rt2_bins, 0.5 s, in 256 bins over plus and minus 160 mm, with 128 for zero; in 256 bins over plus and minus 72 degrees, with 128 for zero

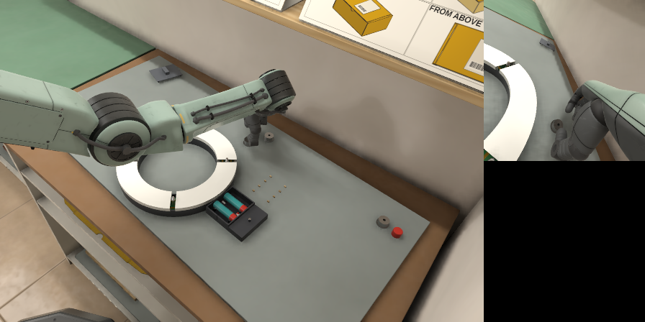R 779 -55 807, -1 0 -100, 63 78 -1, 23, tips 22 26 129, 22 84 130, 8 52 89, -13 48 80. Base. Camera 168 -549 1510, 53 45 -72, 68 -73 5

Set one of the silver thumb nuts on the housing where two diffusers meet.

0 129 128 123 128 128 128 212 128 129 128 129 127 128 128 129 128 128 128 128 128 128 128
